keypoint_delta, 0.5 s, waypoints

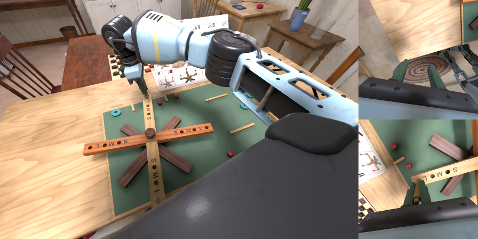R -137 377 453, 15 99 3, 13 1 -99, 11. L -459 246 8, 0 100 0, 99 0 -16, 50. Base. Head -30 51. Camera 1311, 0 78 62, 100 0 0

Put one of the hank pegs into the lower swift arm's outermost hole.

R500511500502500490499500512 L500500500500500500500500500 B500500500 E503499
